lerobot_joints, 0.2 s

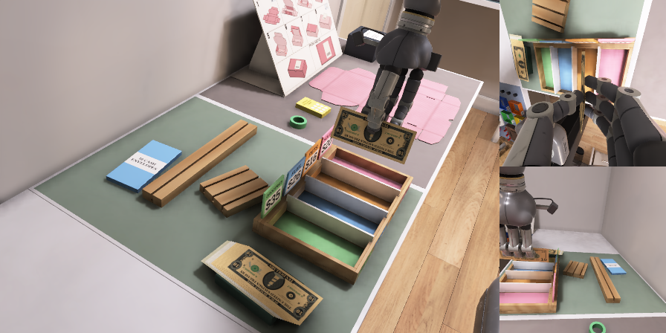R joints 51 15 7 101 -14 92 20, 428 -266 175, 3 33 -94, -10 -94 -33, 0, tips 0 -10 174, 30 10 178, 0 12 178, -30 11 178. Torso joints 599. Camera 330 522 602, 33 -73 -60, -87 -48 10
{"j1.pos": 50.7, "j2.pos": 14.7, "j3.pos": 7.0, "j4.pos": 100.8, "j5.pos": -14.2, "j6.pos": 92.4, "j7.pos": 20.1, "grip.pos": 0, "thumb_x.pos": 0.0, "thumb_y.pos": -10.5, "thumb_z.pos": 174.5, "index_x.pos": 30.3, "index_y.pos": 10.5, "index_z.pos": 178.0, "middle_x.pos": 0.0, "middle_y.pos": 12.4, "middle_z.pos": 177.5, "ring_x.pos": -30.3, "ring_y.pos": 11.1, "ring_z.pos": 178.2, "t1.pos": 598.6}

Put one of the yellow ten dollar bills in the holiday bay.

{"j1.pos": 51.6, "j2.pos": 18.8, "j3.pos": 5.7, "j4.pos": 100.1, "j5.pos": -13.6, "j6.pos": 88.3, "j7.pos": 18.1, "grip.pos": 0, "thumb_x.pos": 0.0, "thumb_y.pos": -8.6, "thumb_z.pos": 173.8, "index_x.pos": 30.3, "index_y.pos": 10.4, "index_z.pos": 178.1, "middle_x.pos": 0.0, "middle_y.pos": 5.8, "middle_z.pos": 175.0, "ring_x.pos": -30.3, "ring_y.pos": 11.0, "ring_z.pos": 178.2, "t1.pos": 598.6}
